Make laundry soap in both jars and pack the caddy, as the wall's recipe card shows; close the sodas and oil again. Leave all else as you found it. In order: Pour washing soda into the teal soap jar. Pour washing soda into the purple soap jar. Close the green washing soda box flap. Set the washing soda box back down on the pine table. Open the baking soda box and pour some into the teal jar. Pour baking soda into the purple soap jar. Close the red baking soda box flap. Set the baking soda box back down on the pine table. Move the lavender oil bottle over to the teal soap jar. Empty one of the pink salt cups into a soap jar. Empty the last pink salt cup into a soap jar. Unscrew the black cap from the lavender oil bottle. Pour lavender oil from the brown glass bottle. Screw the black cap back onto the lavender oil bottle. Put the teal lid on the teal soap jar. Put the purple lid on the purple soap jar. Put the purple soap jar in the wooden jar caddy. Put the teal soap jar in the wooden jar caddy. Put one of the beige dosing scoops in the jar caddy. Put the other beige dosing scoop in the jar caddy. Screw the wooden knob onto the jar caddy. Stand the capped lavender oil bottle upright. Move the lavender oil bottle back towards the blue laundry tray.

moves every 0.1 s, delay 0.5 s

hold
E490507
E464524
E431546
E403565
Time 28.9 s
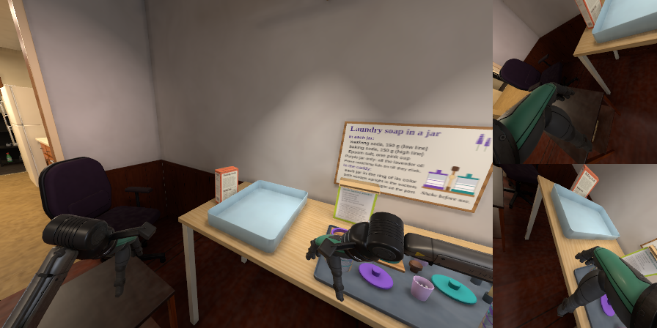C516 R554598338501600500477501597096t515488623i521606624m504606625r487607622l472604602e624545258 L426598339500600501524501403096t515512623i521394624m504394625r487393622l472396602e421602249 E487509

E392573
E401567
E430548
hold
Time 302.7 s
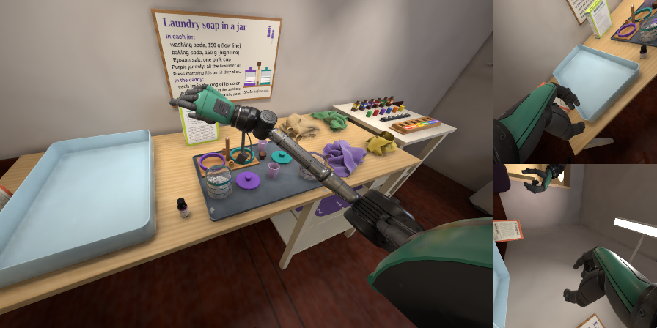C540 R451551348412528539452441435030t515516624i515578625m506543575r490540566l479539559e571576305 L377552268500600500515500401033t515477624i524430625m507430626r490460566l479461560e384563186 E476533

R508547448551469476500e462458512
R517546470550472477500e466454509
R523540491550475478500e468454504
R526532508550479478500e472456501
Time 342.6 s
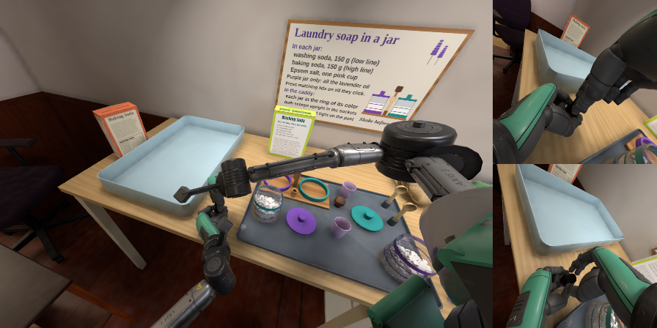C540 R485607332500600500460500592021t515528624i524562625m506566625r490540566l478539560e578542315 L485616336536537586592500461000t517463622i517448622m506454561r490457556l478459551e432603225 E476533

Rt500507499i499495499m500498499
Rt500509498i499494499m500497498r500500497l501500497
Rt500507498
Rt501507498r500500497
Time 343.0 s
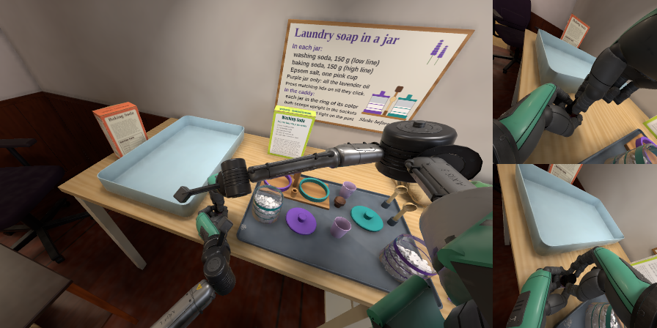C540 R485606332500600500460500592017t515527625i524560626m506560626r490540566l478539560e578542315 L485616336536537586592500461000t517463622i517448622m506454561r490457556l478459551e433603225 E476533

Rt501508498i499495498m499496498r500500497l501500497
hold
Rr500500497
Rr500501497l500501498
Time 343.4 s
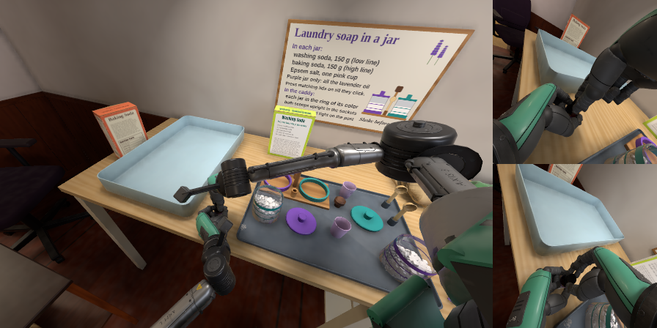C540 R485607332500600500460500592015t515529625i524559626m507559625r490540564l479539558e578542315 L485616336536537586592500461000t517463622i517448622m506454561r490457556l478459551e433603225 E476533

R500500501499488500500t500509498
R500500500499469500500i499494499r500501498l500501498
R501500500500456500500t500510497i499494498
R501500500500452500500t500511497i499493498m500496499r499501498l500501499
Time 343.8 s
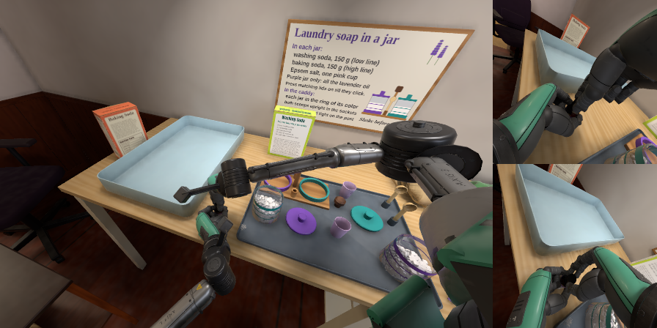C540 R485607332500600500460500592014t515529624i524559626m506559625r490540561l479539555e578542315 L485616336536537586592500461000t517463622i517448622m506454561r490457556l478459551e433603225 E476533

R500500500499451500500t500512497i498492497m500495498l500501499
R500500501499452500500r500501499
R500500501500452501500r500502499l500501499
R500500501500452501500i499491497
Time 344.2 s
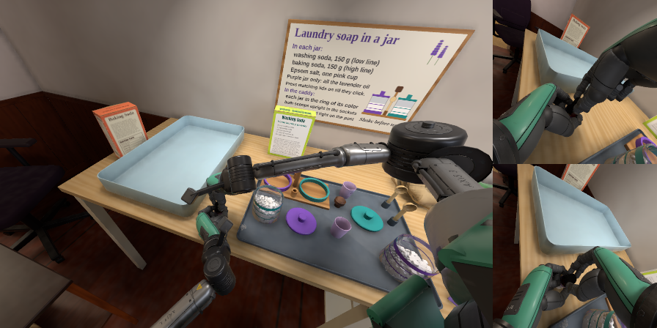C540 R485607332501600499435501576014t515530624i524559626m506559625r490541558l479540553e585540312 L485616336536537586592500461000t517463622i517448622m506454561r490457556l478459551e433603225 E476533

R500500501499452501500
R500500501499451500500
R500499500499451500500
R500499500499451501500
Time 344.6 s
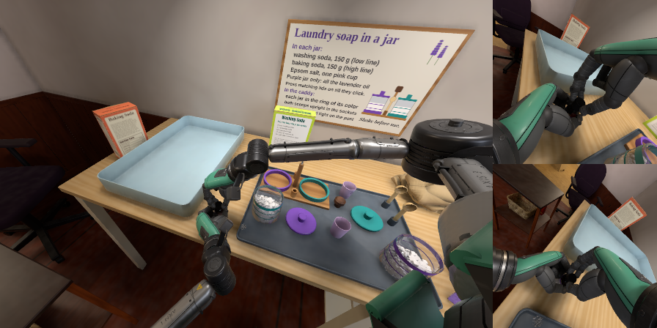C540 R485607332502600500401502515014t515530624i524559626m506559625r490542556l478541551e587539311 L485615336536537586592500461000t517463622i517448622m506454561r490457556l478459551e433603225 E476533

R500499501500451501500
R500500501500452500500
R499499500500465500500
R499499500500484499500 Lt497472486i503517492
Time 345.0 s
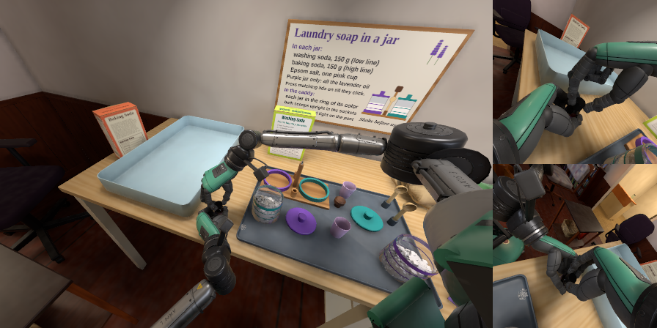C540 R485606332501600501416501446013t515530624i525559626m506559625r490543556l478542551e576544316 L485615336536537586592500461000t517463622i517448622m506454561r490457556l478459551e433603225 E476533

hold
hold
hold
R500500501
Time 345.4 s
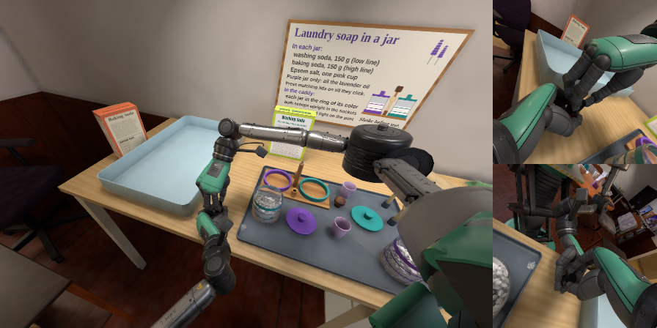C540 R485606332499600501470500405013t515530624i525559626m506559625r490543556l478542551e560546319 L485616336536537586592500461000t517463622i517448622m506454561r490457556l478459551e433603225 E476533

R500499501
R500497501t502512496
R500495501
R500495501
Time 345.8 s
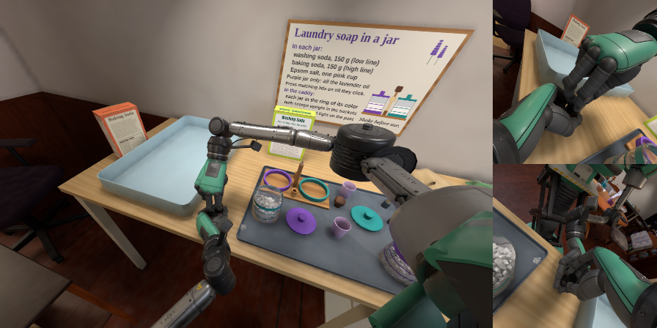C540 R484606332500600501478501403013t514530624i525558626m506559625r490543556l478542551e558546319 L485616336536537585592500461000t517462621i519448622m506453561r490457556l478459551e432603225 E476533

R500495501e501495501
R500496500e501495501
R500497500
hold
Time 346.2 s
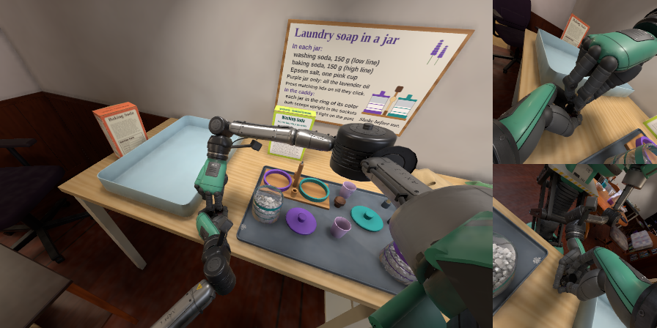C540 R485605332500600501477501403013t514530624i525558626m506559625r490543556l478542551e559546319 L485616336536537585592499461000t517462621i519448622m506453561r490457556l478459551e433603225 E476533

hold
R499499500
R499495500
R501490501500501500500t503512497i497491497 Lt498472486i501516493
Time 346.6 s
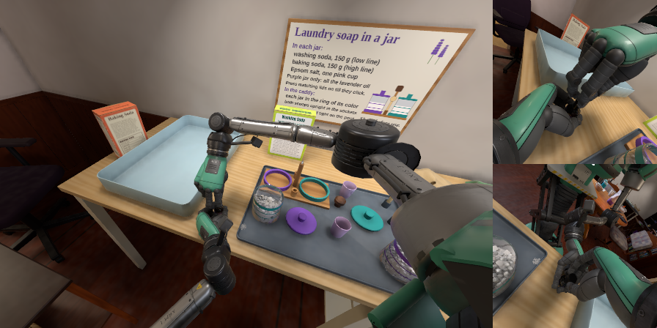C540 R485603332500600501477501403013t514530624i525558626m506559625r490543556l478542551e559544320 L485615336536537585592499461000t517462622i519448622m506453561r490457556l478459551e433603225 E476533

R507483502500506500500 L499501500
R515477503500513500500 L499498500
R526473506500524500500 L499487501
R535472507499532501500m501496499e556487484 L500474501t499475488i500514494l500499500e497497506
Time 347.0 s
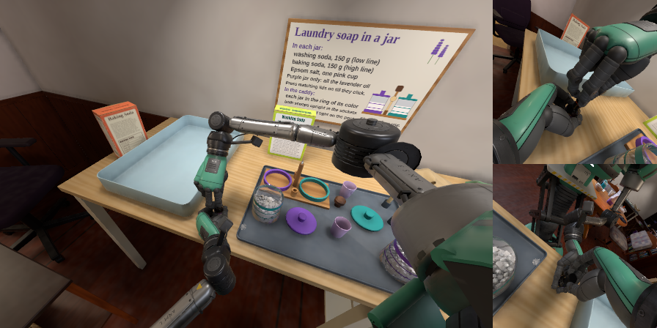C540 R485602332500600501477501403013t514530624i525558626m506559625r490543556l478542551e559543320 L485615336536537585592500461000t517462622i519448622m506453561r490457556l478459551e433603225 E476533

R541472507499537501500t501511497i499492497m501497499e561486477 L501463501t499481492i498508497m500501501r500500499e497496509
R542472507500538500500t501512497i499491497 L501458500t500481492i499508497e499496510
R542472508500539500500t501513497 L501456500i501510496e501496511
R542472508499539500500 L500456500t500479490i502513494e503495513
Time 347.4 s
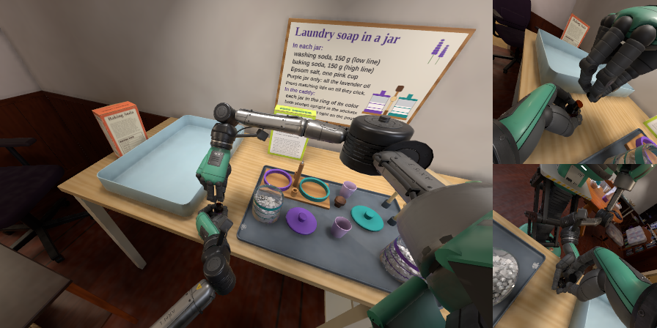C540 R489594332500600501464501407014t515530624i523558626m506559625r490543556l478542551e570540318 L485614335536538585592499461000t516462621i520447623m506453561r490457556l478459551e433603224 E476533

R542472508499539500500m499495499 L499457501t501476489i502516493e503495514
R542472508499539500500 L500460501t502473487i503518491e505495514
R542472508499539500500 L500469501t502472486i504519491e504495512
R542472508500539499500 L500481500
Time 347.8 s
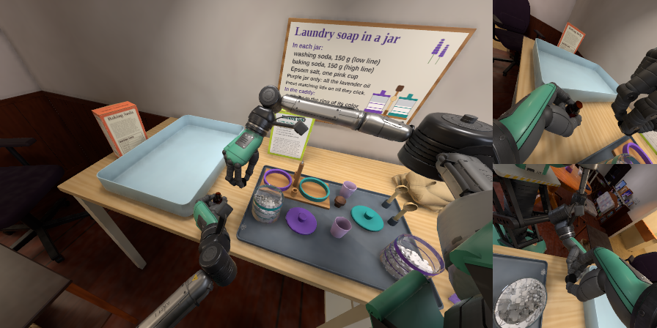C540 R506582336500600501420500440014t515530624i524558626m507559625r490543556l478542551e596535305 L485598336536538585592500461000t515463622i517445624m506454561r490457556l478458551e432601229 E476533

R541473508500538499500 L500490500
R541473508499538500500
R540473508499538500500
R537475508500535499500
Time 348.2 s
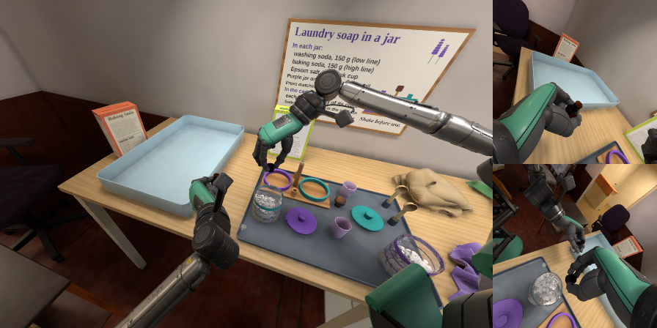C540 R525570339499600501400499495013t515530624i524558626m506559626r490543556l478542551e613533287 L485581336536538585592499461000t516463622i517447623m506454561r490457555l478458551e433599234 E476533

R528481506500526499500
R518488503500517500500
R508494502500509500500
Rt503513496m500495497
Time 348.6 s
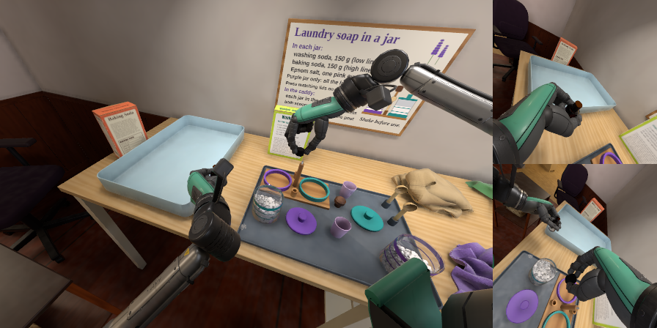C540 R543558343499600500414499551013t515530624i524558626m506559626r490543556l478542551e620535272 L485577336536538585592499461000t516463622i517447623m506454561r490457555l478458551e434599236 E476533

hold
hold
hold
B499499495
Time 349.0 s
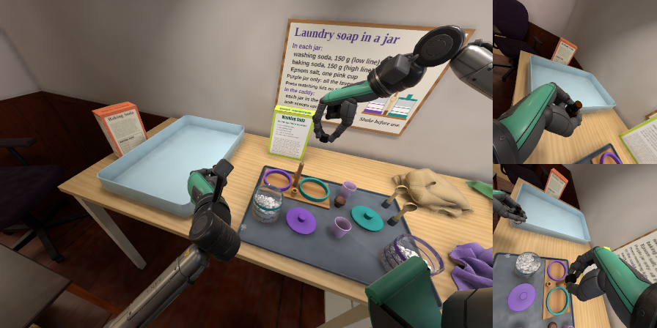C540 R554551345499600501437499578013t515530624i524558626m506559626r490543556l478542551e621535268 L485578336536538585592499461000t516463622i517447623m506454561r490457555l478458551e434599236 E476533

Lt502472486i503517492 B498498485
B497496474
B495495464
B493493455
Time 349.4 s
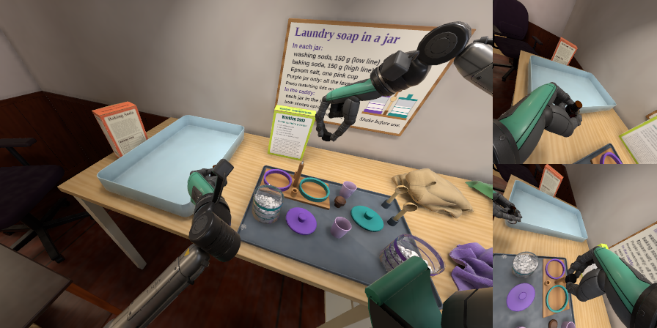C540 R554550345500600501438499578013t515530624i524558626m506559625r490543556l478542551e621535268 L485578336536538585592499461000t516463622i517447623m506454561r490457555l478458551e434599235 E476533

B492492446
B491491439
Lt503472486 B490491432
B490490427
